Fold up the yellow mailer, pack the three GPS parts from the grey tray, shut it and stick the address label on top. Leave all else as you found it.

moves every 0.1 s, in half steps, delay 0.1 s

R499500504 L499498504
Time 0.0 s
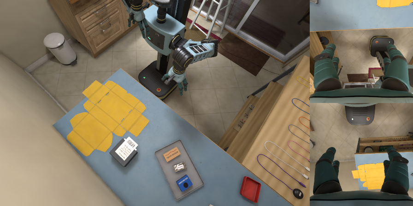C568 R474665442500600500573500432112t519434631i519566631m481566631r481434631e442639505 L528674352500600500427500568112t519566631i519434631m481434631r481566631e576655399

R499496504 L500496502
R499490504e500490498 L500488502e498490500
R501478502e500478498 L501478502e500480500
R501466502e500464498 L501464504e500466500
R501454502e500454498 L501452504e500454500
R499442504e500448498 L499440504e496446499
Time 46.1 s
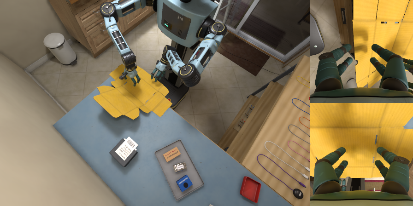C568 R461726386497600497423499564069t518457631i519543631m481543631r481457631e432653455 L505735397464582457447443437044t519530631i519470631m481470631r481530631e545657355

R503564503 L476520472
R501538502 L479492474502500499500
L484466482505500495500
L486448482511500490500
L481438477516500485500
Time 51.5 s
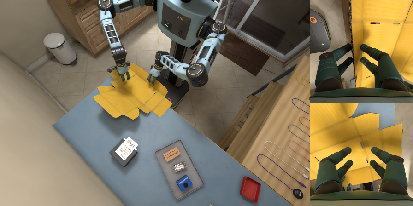C568 R446716388497600497453501588043t518470631i519530631m481529631r481470631e428648463 L498733388474591469441459430013t519503630i519474630m481474630r481503629e552648350

R427496503502592499500 Lt500482488i500532482m500532482r500473477
R429496503502592499500
R430496501500592498500
R430494501500592498500
R430496501500590498500
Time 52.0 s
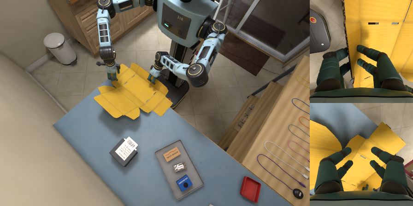C568 R432714388499600500515501599043t518470631i519530631m481529631r481470631e427648464 L498733387474591469441459430000t519496626i519484628m481484628r481496625e552648350

R438496501500580498500
R451496500500564500500
R469496501500542500500
hold
hold
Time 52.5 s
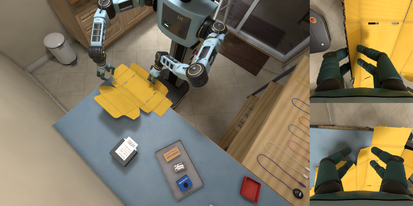C568 R420714388500600500562499579043t518470631i519530631m481530631r481470631e427649464 L497733387474591469441459430000t519496626i519484628m481484628r481496625e552648350

hold
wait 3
L503500503
R504498501
hold
L504498501
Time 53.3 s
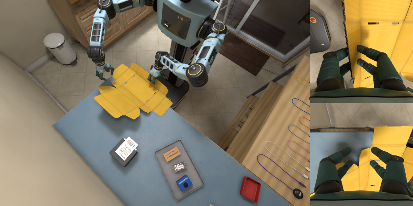C568 R419714388500600500565500576043t518470631i519530631m481530631r481470631e427649464 L498733388474591469441459430000t519496626i519484628m481484628r481496625e552648350

hold
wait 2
L496500493
L491500485500502500500t500484489i500532481m500532481r500475479
L491500485
hold
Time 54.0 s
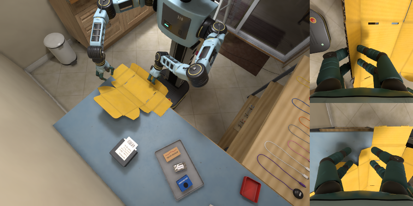C568 R419714388500600500565500576043t518470631i519530631m481530631r481470631e427649464 L497733387474591469441459430000t519496626i519484628m481484628r481496625e553648350

hold
hold
hold
R502522500
R500548498
R501584496
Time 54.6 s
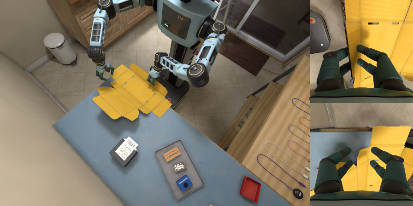C568 R419714388500600500565500576043t518470631i519530631m481530631r481470631e427649464 L496733386473591469440459431000t519496626i519484628m481484628r481496625e553647349

R502604499500502500500
R520590511
R542558529e495516521
R566518541
R581488540
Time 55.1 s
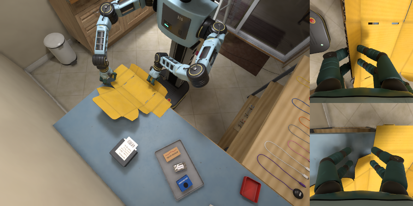C568 R421730389500600501565499576043t518470631i519530631m481530631r481470631e429656462 L496733385473591469440460431000t519496626i519484628m481484628r481496625e553647349

R592472529
R596466511
R597472489
R594480467r500503499
R587498449
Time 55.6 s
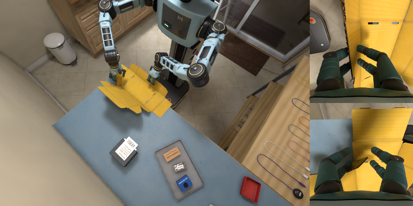C568 R438727393500600500565500576043t518470631i519530631m481530631r481468631e427653467 L497733386474591469440460431000t519496626i519484628m481484628r481496625e553648349

R573516438r500503499
R549534434r500503500
R527542441
R515520473
R507488512r500499500
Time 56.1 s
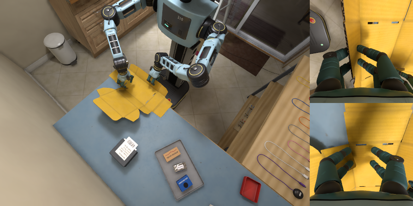C568 R451730382500600501565499576043t518470631i519530631m481530631r481472631e433656454 L496733386474591469441460430000t519496626i519484628m481484628r481496626e553648349

R494466558
R477462595r500498500
R459470616r500498500
R449478625
R446482629
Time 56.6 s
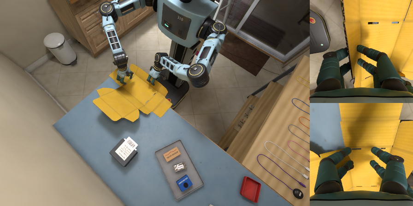C568 R449726392500600500565500576043t518470631i519530631m481530631r481471631e428654464 L497733385473591469441459431000t519496626i519484628m481484628r481496626e553648349

R452480630
R478474631e484472626 Lt500485490i500532480r500474478
R510472628
R545482618
R567502603
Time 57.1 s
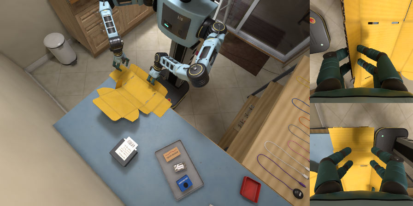C568 R441722416500600499565501576043t518470631i519530631m481530631r481470631e423649489 L496733386474591469440460431000t519496626i519484628m481484628r481496626e553648349

R570536569
R559564529
R534566488
R512548460
R493516436
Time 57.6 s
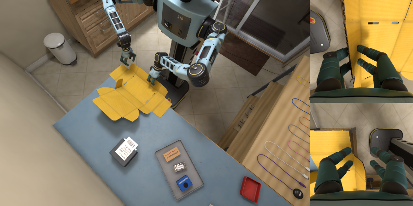C568 R452728429500600500565500576043t518470631i519530631m481530631r481470631e423652496 L496733386474591469440459431000t519496626i519484628m481484628r481496625e553648349

R486490422
R494474414
R508470409e504490417
R529472408e510492410
R544478412e516498407
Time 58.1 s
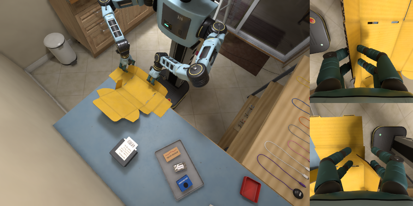C568 R451729414500600501565499576043t518470631i519530631m481531631r481470631e424654482 L496733386474591469441459431000t519496626i519484628m481484628r481497626e553648349

R562490424
R572504439
R578518466m500498500
R571526487
R538512495m500500501
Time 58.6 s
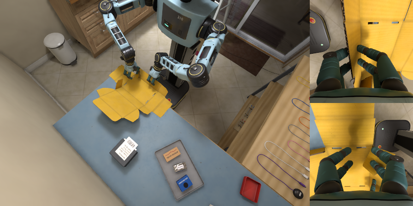C568 R462727400500600501565499576043t518470631i519530631m481529631r481470631e428655465 L497733386474591469441460431000t519496626i519484628m481484628r481496626e553647349

R499494494
R455480491
R423476494m500501500
R404478503m500502500
R398480514
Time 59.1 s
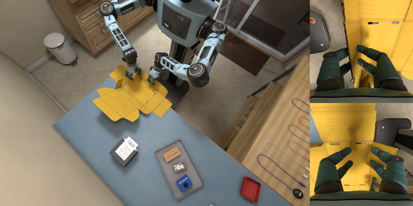C568 R462727398500600501565499576043t518470631i519530631m481529631r481470631e428655464 L497733386473591469440459431000t519496626i519484628m481484628r481496626e553647349

R400478531m500501500
R407474543
R423474547
R439478541
R462486528
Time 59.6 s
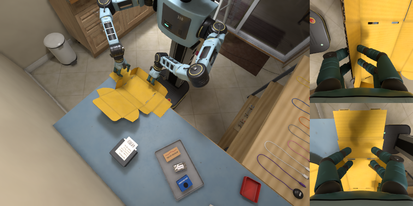C568 R442723403501600500565499576043t518470631i519530631m481530631r481470631e424652476 L496733386473591469440459431000t519496626i519484628m481484628r481496626e553647349

hold
R495496505
hold
hold
hold
R502500511492488500500t500494501i500506500m500506500r500494501
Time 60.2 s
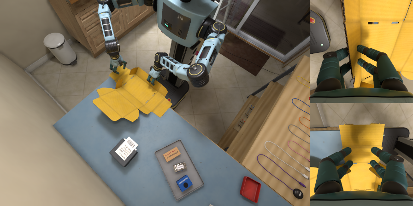C568 R437721406500600500565499576043t518470631i519530631m481530631r481470631e423650480 L496733386473591469440459431000t519496626i519484628m481484628r481496626e553647349

R501500521482474500500
R499500537469454499500t500495500r500494500
R499500547460438496500i500503500
R499500553454430495500
R499502555451426496500
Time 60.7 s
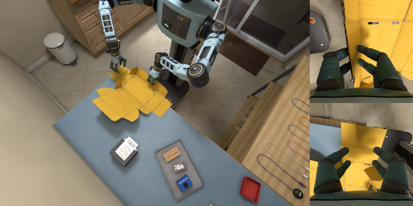C568 R437721410502599488549510587054t518465631i519535631m481535631r481464631e423650491 L496733386473591469440460431000t519496626i519484628m481484628r481496626e553647349

R499502555450426496500
R497502553450424496500
R497502553450424496500 Lt500486491
R495502552450426496500
R493502552450426496500
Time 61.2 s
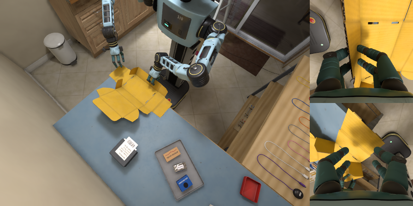C568 R437722420520590461502539592055t518464631i519536631m481536631r481464631e428649515 L496733386473591469440459431000t519496626i519484628m481484628r481496626e553647349

R493502552450426496500
R493502552450424496500
R494502550450426496500
R496502542453434497500
R498502533462446497500
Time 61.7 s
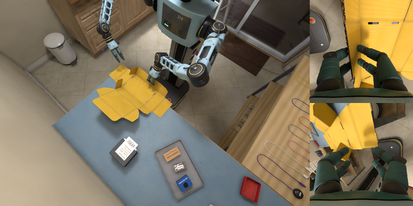C568 R436722431546574450462567564055t518464631i519536631m481536631r481464631e432648524 L496733386473591469440459431000t519496626i519484628m481484628r481496626e553647349

R501500521476466498500
hold
hold
hold
R502498500500498500500
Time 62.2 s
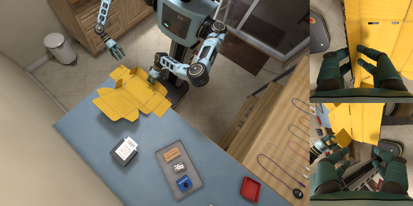C568 R436722435559564451451577541055t518464631i519536631m481536631r481464631e432649523 L496733386473591469440459431000t519496626i519484628m481484628r481496626e553647349

hold
hold
hold
R504518499
R506540499
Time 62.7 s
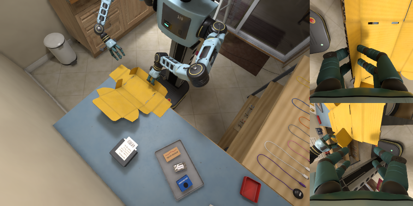C568 R436722435559564451451577541055t518464631i519536631m481536631r481464631e432649523 L496733386474591469440459431000t519496626i519484628m481484628r481496626e553647349

R509568496
R512582493e485530461
R523572483e486524464
R533548473
R538510472
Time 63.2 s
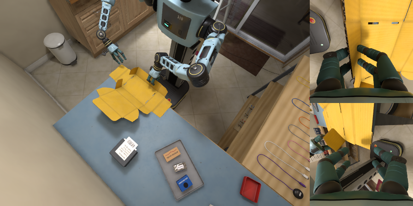C568 R437734434560564451451577541055t518464631i519536631m481536631r481464631e430654517 L496733386474591469440459431000t519496626i519484628m481484628r481496626e553648349

R533474473
R525442473
R514420468
R506412452
R500416434
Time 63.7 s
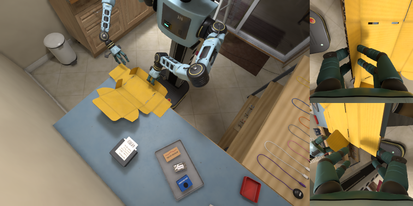C568 R443730428559564451451577541056t518464631i519537631m481536631r481464631e429653517 L496733386474591469440459431000t519496626i519484628m481484628r481497626e553648349

R498424417501500502500 L502500500
R500430407503500505500
R509436403504500507500i500497500 L502500500
R520442402506500510500 Li500533479r500472476
R536452404506500510500
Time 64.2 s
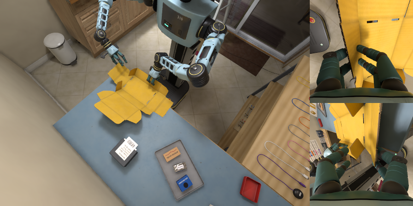C568 R442715413558566453449575542057t518464631i519538631m481537631r481464631e426651509 L496733385474591469441459430000t519496626i519483628m481486628r481498627e553648349

R551462408506500508500e483488420 Lt500488493
R568478414i500500499 Lr500470474
R581492421i500501500m500497499
R586510426i500501500
R585524432
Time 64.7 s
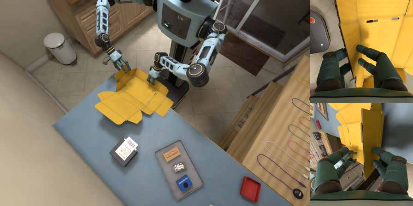C568 R452709395555571456446571545055t518464631i519536631m481537631r481464631e423650494 L496733386474591469441459430000t519496626i519483628m481486628r481498626e553648349

R576534440m500498500
R563536452
R535514476498502501500m500500501
R504486501
R478454523
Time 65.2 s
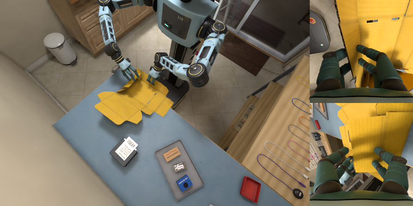C568 R465714384555571456445570545056t518464631i519536631m481535630r481464631e424653481 L497733385474591469441459430000t519495626i519483628m481486628r481498626e553648349

R460430538501500502500
R453410542508500510500
R456402539514500518500e495440530
R466410531518500521500e497440514
R476424523518500521500
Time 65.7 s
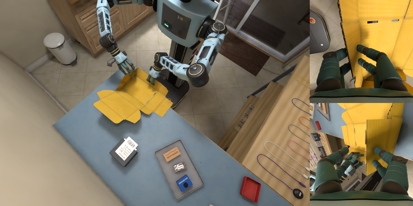C568 R458701390551575457443567548056t518464631i519536631m481536631r481464631e423647488 L496733386474591469440459431000t519496627i519483628m481485629r481497626e553648349

R486452517
R493474511m500501500 Lm500531479
R497490505m500501500
hold
hold
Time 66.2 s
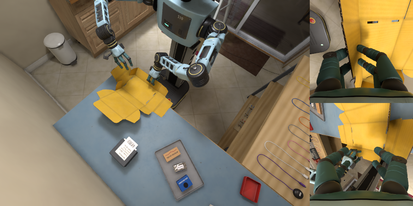C568 R455692393544582463437558552056t518464631i519536631m481536631r481464631e422640489 L496733386474591469440459431000t519496627i519483628m481485629r481497626e553647350

hold
R512500509510512502500t500512500i500488500m500488500r500512500 Lt500493496i500518492m500517491r500484489
R520504517520528503500 Lt500499500i500499500m500501500r500501500
R532508528534550504500t500511500i500488500m500488500r500512500 Lt500502500i500498500m500498500r500502500
R541510535542566506500t500507498i500488497m500488497r500512497 L502498500t500504500i500496500m500497500r500504500
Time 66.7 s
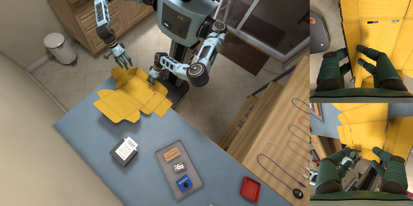C568 R456692394542584464439555558041t518472631i519530631m481529631r481470631e422639489 L496733386474591469440459431000t519496627i519482629m481484629r481498626e553647350

R548514539548576508500t500502500i500497500m500497500r500503500 L507488506505494497500t500518502i500490501m500489501r500516502
R550518539550582508500t500508498i500489497m500489497r500511497e505460462 L510474509510490492500t500531503i500476501m500476501r500532503
R553528538548586508500t500499501i500502501m500502501r500498501e508460449 L512452511520490484500t500529503i500481502m500481502r500528504
R554540534543588509500 L510434511528494476500t500518502i500490502m500491501r500519503
R555556528534590510500 L508430510531496475500i500502501m500502500
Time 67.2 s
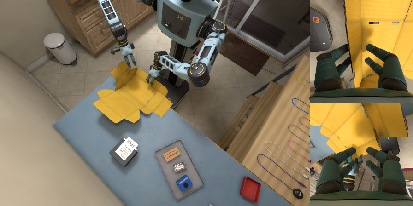C568 R464696401522594475476530592021t518481630i519518630m481518630r481482629e423632485 L497730387478594472442465427043t519523630i519464630m481466631r481522630e554646349

R557570520528592513500r500497501 L507436506528500478500i500507500m500507500
R559584512519594515500 L504450484520500484500i500508500
R558592508512594517500 L500460459
R552586505508582516500e533518397 L496468423507500496500
R545572503504568515500 L495474394505500497500
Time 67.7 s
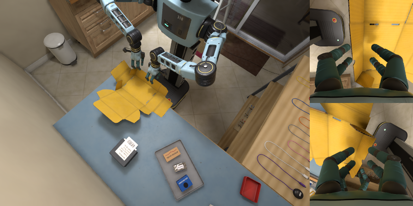C568 R474710405502599486535512593029t518477631i519523631m481523631r481477631e427631468 L498718386491599488439485422045t519530631i519468631m481469631r481529631e560640347

R531546501502544511500 L494480375505500495500
R516526502499524506500 L495486367505500495500
R506522501492508506500 L494492365505500495500
R498530500485502509500 L494494365505500495500e526498496
R497550495477500517500 L494494365505500495500
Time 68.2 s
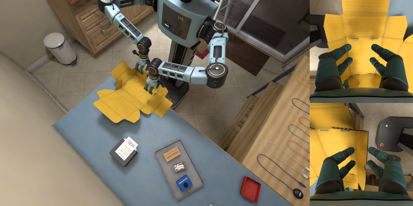C568 R479720405491599488561515578029t518477631i519523631m481523631r481477631e431634456 L497715363494600493439491422044t519530631i519470631m481470631r481530631e571639344

R496562491472500524500 L494494365506500493500
R498562491470500523500 L494494365506498493500
R498554491472500520500 L495496367505498495500
R499534496480500514500 L496496384505500495500
L498496407503500497500
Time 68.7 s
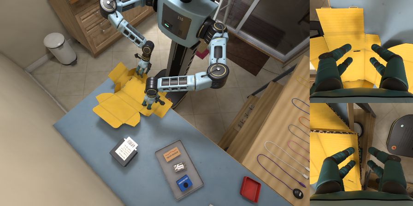C568 R478730403478594472557535574030t518477631i519523631m481523631r481477631e433640451 L496714336498600498439498421044t519530631i519470631m481470631r481530631e571640344

L498496442
hold
L500498492
hold
hold
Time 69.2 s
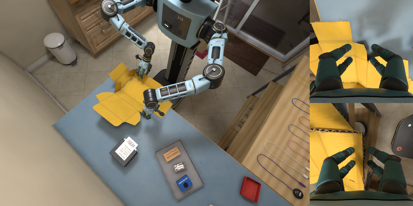C568 R478733402475591468556541572030t518477631i519523631m481523631r481477631e434643450 L496714323500600500439500421044t519530631i519470631m481470631r481530631e568641345

hold
hold
R500500502 L500498502
R499500504
L499498504
L499498504
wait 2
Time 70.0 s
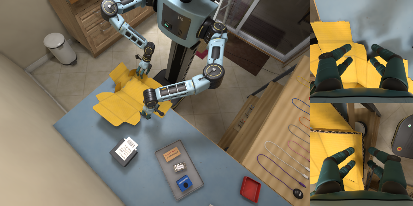C568 R478733403475591468556541572030t518477631i519523631m481523631r481477631e434643450 L495714323500600500439500421044t519530631i519470631m481470631r481530631e567641345

hold
Rt500505500i500495500m500495500r500505500
hold
Rt500505500m500495500
Rt500505500i500495500m500495500r500505500
Rt500505500i500495500m500495500r500505500
Rt500505500i500495500m500495500r500505500
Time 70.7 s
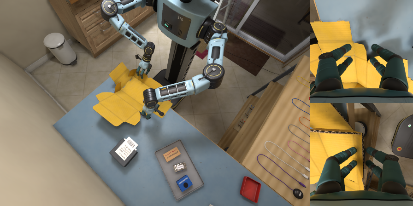C568 R478733403475591468556541572019t518483631i519518631m481518631r481482631e434643450 L495714323500600500439500421044t519530631i519470631m481470631r481530631e567641345

Rt500501500i500495500m500495500r500505500
Rt500499500i500495500m500495500r500505500
Ri500495500m500495500r500505500
Ri500495500m500495500r500499500
Ri500495500m500495500r500499500
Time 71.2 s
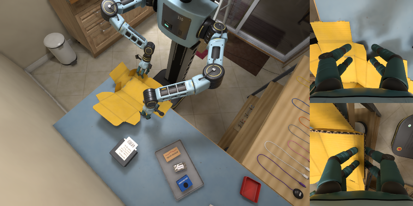C568 R478733402475591468556541572010t518485631i519511631m481511631r481488631e434643450 L495714323500600500439500421044t519530631i519470631m481470631r481530631e567641345

Ri500495500m500495500
Rt500502499i500499499m500499499r500502499
Rt500513495i500484491m500484491r500519491
Rt500523489i500471480m500470479r500533480
Rt500527484i500464470m500463469r500540470
